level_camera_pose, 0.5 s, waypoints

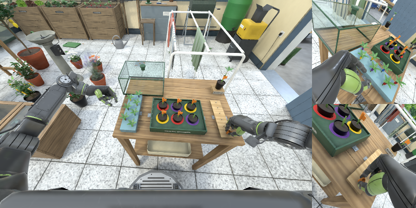R 353 509 234, 0 100 2, -28 -2 96, 0, tips 15 36 124, 16 56 126, 6 44 70, -10 41 62, -21 40 56. L -227 460 376, 65 53 -54, -57 -14 -81, 10, tips 15 -29 124, 16 -64 125, 6 -43 75, -10 -40 66, -21 -39 60. Base. Head 0 52. Camera 549, 0 78 62, 100 0 0
R588627309500600502472498596000t500500500i500500500m500500500r500500500l500500500 L443615344565553446443486419010t500500500i500500500m500500500r500500500l500500500 B500500500 E500500

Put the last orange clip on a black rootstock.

R572613315500600502472498596000t501512496i503485495m500500496r500500496l500500496 Lt500499500r500500501
